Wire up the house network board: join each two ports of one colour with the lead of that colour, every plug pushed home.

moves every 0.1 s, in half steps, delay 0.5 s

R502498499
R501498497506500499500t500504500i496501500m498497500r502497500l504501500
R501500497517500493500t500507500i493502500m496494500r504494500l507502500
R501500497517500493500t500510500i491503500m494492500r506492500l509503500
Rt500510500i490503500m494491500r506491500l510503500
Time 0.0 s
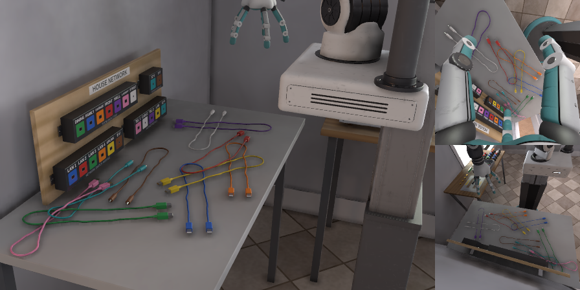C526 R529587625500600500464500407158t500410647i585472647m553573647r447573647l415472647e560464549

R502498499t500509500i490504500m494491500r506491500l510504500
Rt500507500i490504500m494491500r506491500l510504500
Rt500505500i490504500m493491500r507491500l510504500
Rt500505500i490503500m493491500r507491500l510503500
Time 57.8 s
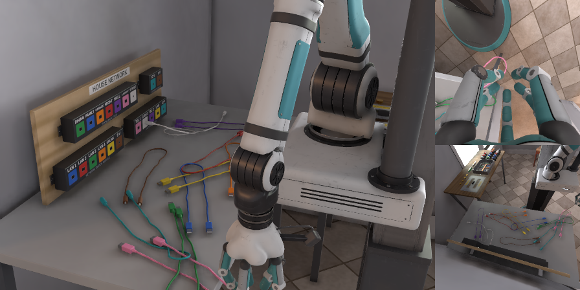C526 R513658416503600502414504450030t500476646i523493646m512518647r485519647l477493647e538504453

hold
hold
hold
hold
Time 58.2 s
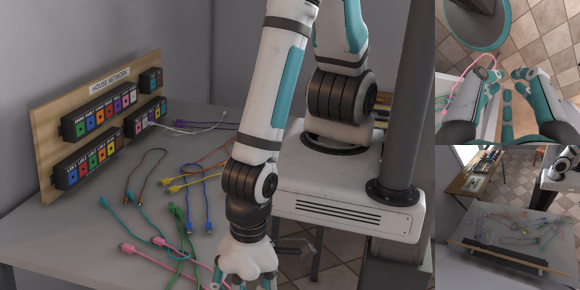C526 R512657412503600502414504450030t500477647i522493646m514518647r486519647l478493647e537504449

hold
R492500539503500496500t500504500i497501500m498498500r502498500l503501500
R479500578506500490500t500506500i495501500m497496500r503496500l505501500
R472500607507500487500
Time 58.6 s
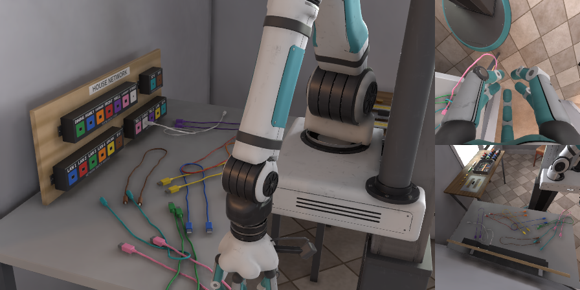C526 R511658412503600502414504450030t500477647i522493646m514518647r486519646l478493647e536504449

R470500619508500486500t500505500i495501500m497496500r503496500l505501500
R478500592508500489500i495502500m497496500r503496500l505502500
R492500543t500503498i496501498m497497498r502497498l504501498
Rt500508496i491503495m494492495r506492495l510503495
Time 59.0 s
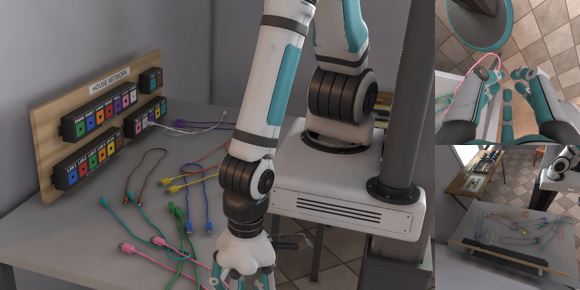C526 R509658420507600504414508450026t500480647i520494647m513517647r487517647l480494647e534504452

R502498499t500501500i499500500m499500500r500499500l501500500
Rt500503499i495502498m497496498r503496498l505502498
Rt500502499
Rt500498501i501500501m501501501r499501501l498500501
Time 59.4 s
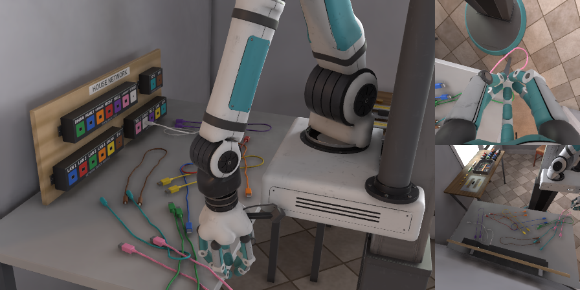C526 R505658438515599508415517450015t500485647i515495646m509512647r491513647l485495647e529503459

Rr499502502
hold
Rm501501501
hold
hold
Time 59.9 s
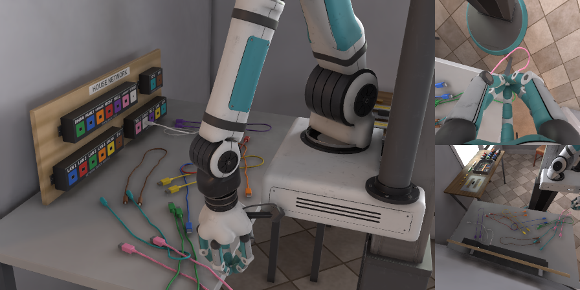C526 R505658438514599508415517450012t500486646i513496646m508511646r492511646l487496646e529503459

R466498517503500494500
R428498531508500486500
R402498543509500483500
R394498552507500484500
R394496561505500493500
R396492567
R402490575498500508500
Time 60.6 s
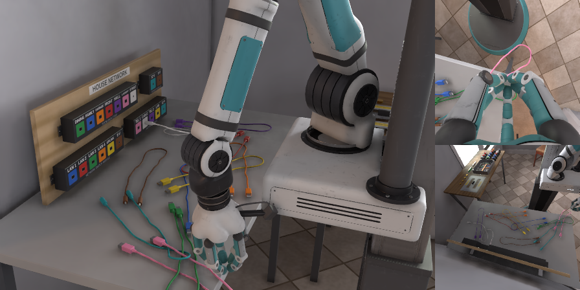C526 R498658441519598511416522451013t500486647i513496646m508512647r492512647l486496646e524505459

R410490582495500512500
R427492595495500512500
R446496608495500512500
R471500617497500511500
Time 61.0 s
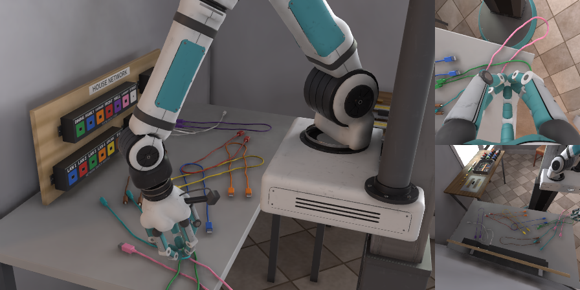C526 R474657454526595514418530452013t500486647i513496646m508512647r492512647l486496646e510512464

R490502622499498507500
R503504624498498505500
R507504624498500505500
R507504624498500505500
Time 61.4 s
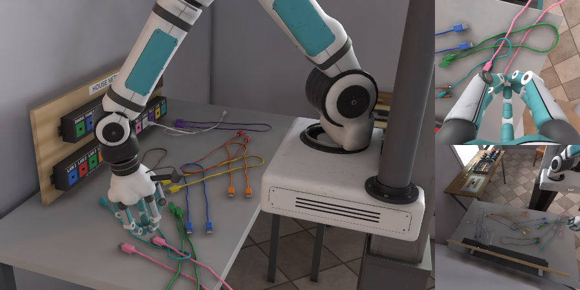C526 R457656474519598510415521451013t500486647i513496646m508512647r492512647l486496646e506513476

R505504625500500504500
R505504625500500504500
R505504625500500504500
R505506625500500504500
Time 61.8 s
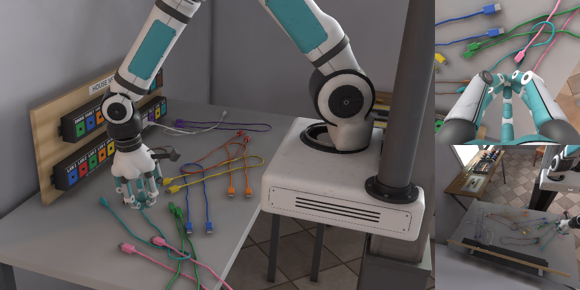C526 R456657501515599508415517451013t500486647i513496646m508512647r492512647l486496646e506513489

R507506624498500505500
R507506624
R505506625499500503500
R505508625500500504500
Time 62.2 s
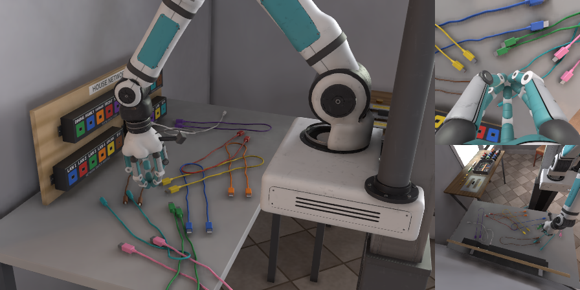C526 R456658528512599506414514450013t500486647i513496646m508512647r492512647l486496646e507515502

R505508625500500504500
R506506622500500504500
R504506623498500505500
R504508623
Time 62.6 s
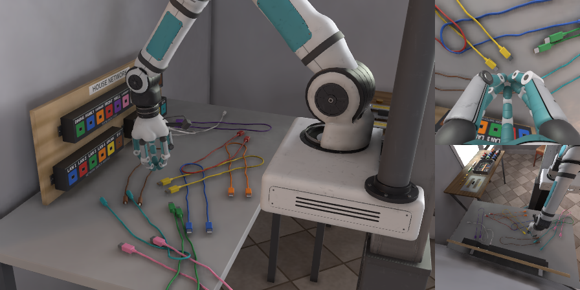C526 R457660555510599504414510450013t500486647i513496646m508512647r492512647l486496646e507521516

R502508623499500503500
R491506619500500504500
R479508610500500504500
R471520571
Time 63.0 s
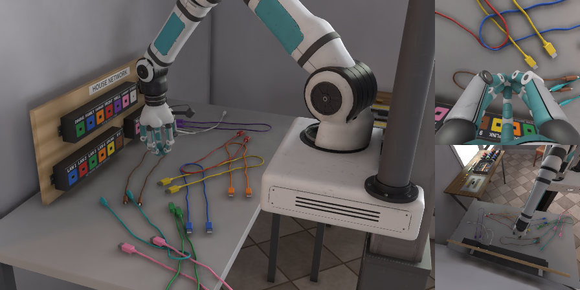C526 R458662583506600503414507450013t500486647i513496646m508512647r492512647l486496646e508529530

R467532532
R479532507
R493524499
R501510497501500502500
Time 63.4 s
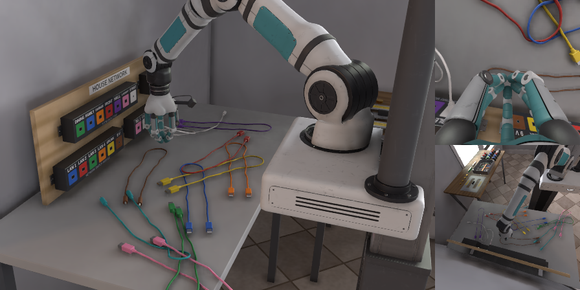C526 R455664609504600501414504450013t500486647i513496646m508512647r492512647l486496646e508545543

R501502497
hold
hold
hold
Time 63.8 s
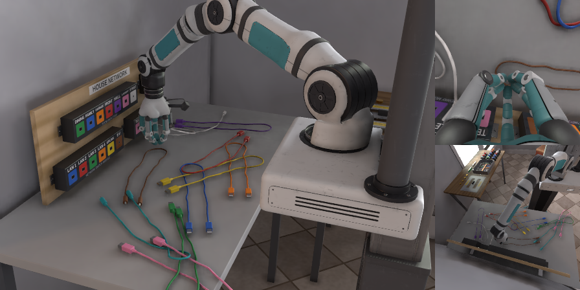C526 R451671613504600502414504450013t500486647i513496646m508512647r492512647l486496646e506555546

hold
R503498498
R504496495
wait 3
R499508498t500504500i498501500m498497500r502497500l503500500
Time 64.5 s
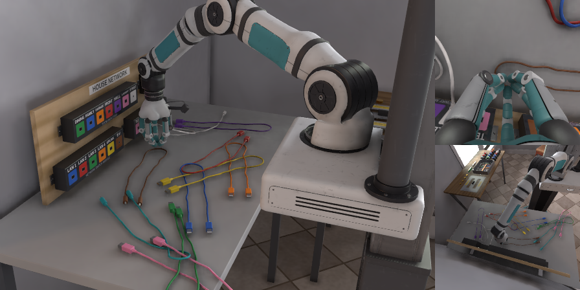C526 R451671613503600502414504450013t500486647i513496646m508512647r492512647l486496646e506555546

R499518498t500505500i496501500m497496500r503496500l504501500
R501522497t500505500m497496500r503496500
R502518499t500506500i496501500m497495500r503495500l505501500
R502516499t500506499i495502500m496494501r504494501l505502500
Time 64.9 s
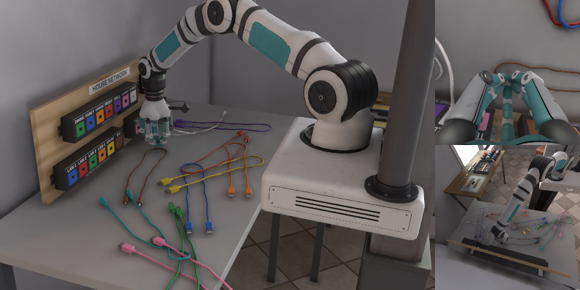C526 R451671613503600502414504450013t500486647i513496646m508512647r492512647l486496646e506555546

R502514499t500507499i494502500m495493501r505493501l506502499
R502510499i492502501l509503501
R502506499t500507497i492502497m493491496r506491496l508502497
Rt500509496i491503494m492491495r507490495l509503494
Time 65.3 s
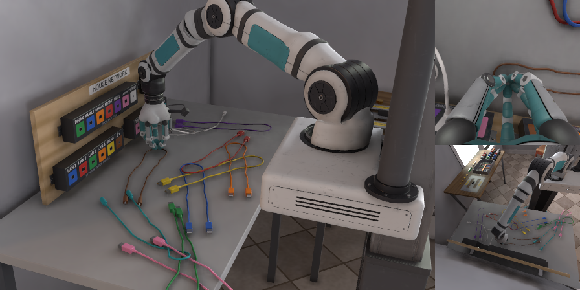C526 R451675613503600501414504450007t500489648i512496647m507510648r493510648l488496647e505558547

R503508496t500508496i492503494m493492496r506491496l508503493
Rt500508496m492492496
Ri493503495r505492496l508503495
Rt500507496m494493496l508503495
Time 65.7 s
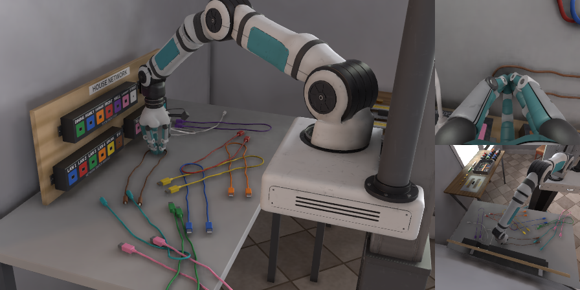C526 R451678613503600502414503450004t500490650i511496651m506508652r494508651l489497651e505559547

Ri493503495
Rt500507496m494492496
R510504501m493491495r505491495l509504495
R520500507i492504495m494492495l508504495
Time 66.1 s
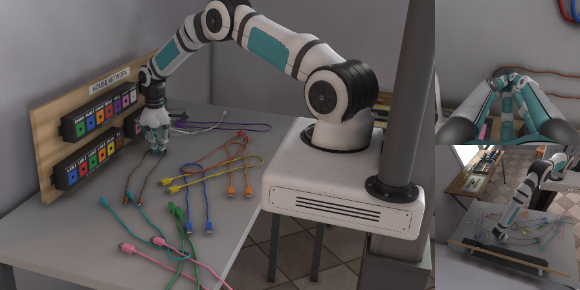C526 R450678613503600502414503450001t500491649i511496649m506506651r495506651l489496649e505559547

R550498520t500507496i493503495
R580500533r504491495
R586500535i492503495m494492495r506491495
R574500530t500512494i486505492m491487492r510486491l515505491
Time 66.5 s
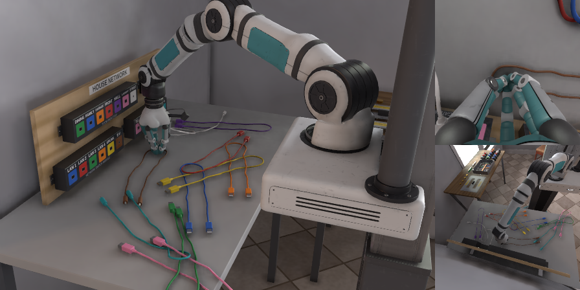C526 R450678613503600502414503450001t500492649i511496649m506506651r494506651l489496649e505559547

R557500523t500516491i479508487m486481487r515479486l521507486
R544500517t500518490i477508486m485479485r517478484l523508485
R531498510l523508485
R519498505m485480485
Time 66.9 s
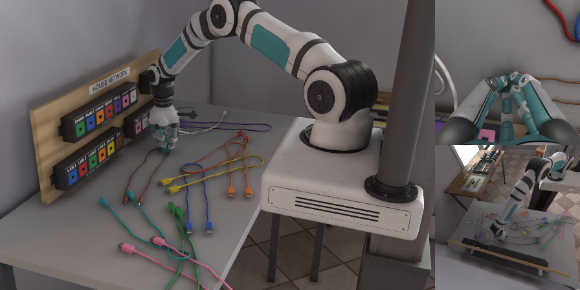C526 R462678618503600502414503450000t500492648i512496648m505505650r493506651l488496649e511555551

R508498502i478508485
R504498500r517479484
Ri477508485m485480485r518479484l523508485
hold
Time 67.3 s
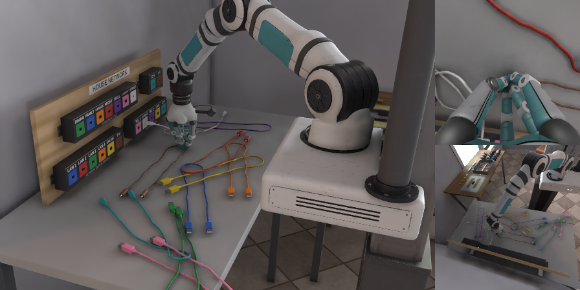C526 R473678623503600501413503450000t500493648i510496648m504504650r494505651l489496648e516554553

R495498496
R492494493
R493480495
R498462497
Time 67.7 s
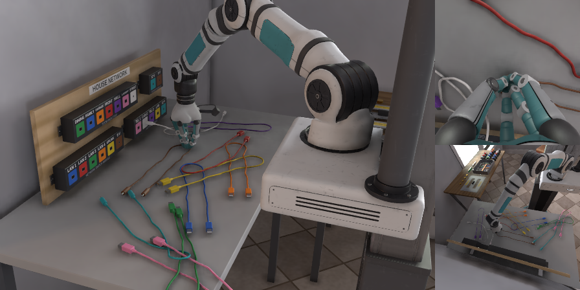C526 R475678624503600501414503450000t500493648i510496648m504504650r494505651l490496648e516554553

R501450497
R501446497
R501464497t500515490i479508486m486482487r516481486l522508486
R502484499
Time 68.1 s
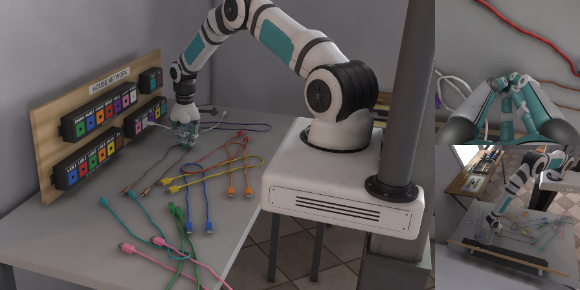C526 R474676623503600502414504450000t500493648i510496648m504504650r494505651l490496649e516553553

Rt500510494i486506492m491488493r511487491l515506491
Rt500506497i492504496m496494497r507492495l509504495
R500496496r506492495l508504495
R498474488500510500500t500502498i497502496m499497498r503495497l504502496
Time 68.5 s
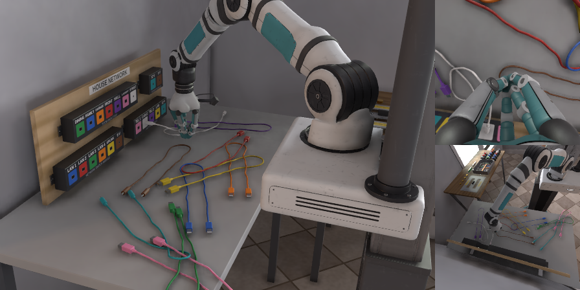C526 R474667623503600502414504450000t500493648i510496648m504504650r494505651l490496649e517547551

R493450474502522499500t500492499i505499498m505505499r496504498l495499498
R486456450503544496500t500485499i512497498m511512497r491511497l489497498
R479478429502564495500t500485499i512497499m513515498r489514498l489497499
R474494421500572496500m510512497r493510497l491498499
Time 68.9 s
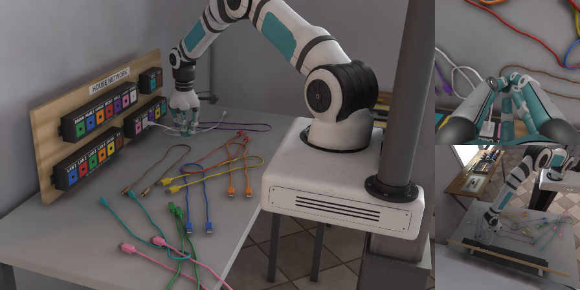C526 R474666623503600501414504450000t500492648i511496649m505505651r493507651l489496649e517546551

R474496421500574496500i504499500m505507499l496499500
R477498421500574496500t500499500m500502499r500501499
R477498421497574495500i499500500
R477498421497574495500r501500500
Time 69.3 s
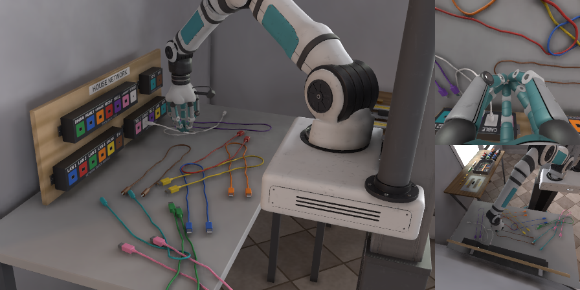C526 R471659613506600501402506479020t500480647i520494647m511512648r488513648l481494647e516538544

R475500422497576495500l501500500
R477502421496576497500m499500500
R477502421495574498500i499500500r501500500
R478504423495574498500t500501500m498500500
